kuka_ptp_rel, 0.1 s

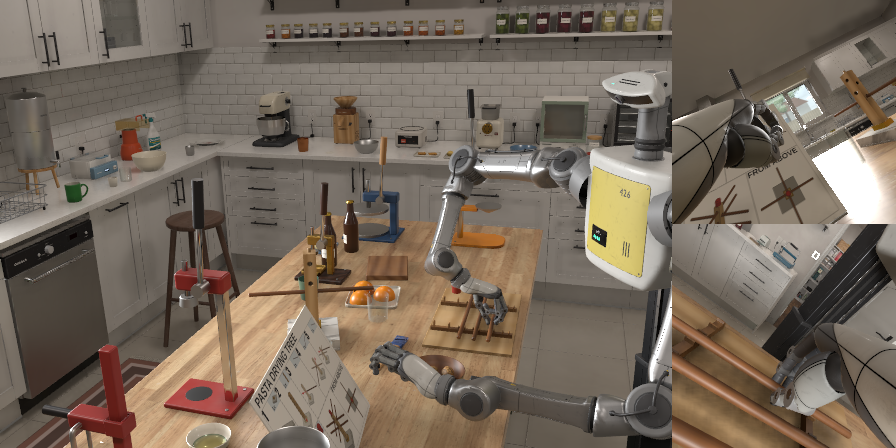R joints 45 80 -98 103 -59 66 40, 250 -359 35, -18 11 -98, -83 51 22, 6, tips 16 38 136, 25 60 135, 7 60 135, -11 43 71. L joints 24 23 -44 87 20 5 18, 689 1 114, 53 -63 -57, -45 36 -81, 0, tips 27 -88 110, 25 -99 118, 5 -91 120, -14 -84 114. Torso joints 911. Base. Camera 1094 1339 942, -21 -93 -31, -97 23 -4

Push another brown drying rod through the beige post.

R: PTP_REL {A1 0.50, A2 0.93, A3 0.22, A4 1.12, A5 0.04, A6 0.44, A7 0.51}
R: GRIP(0.0)
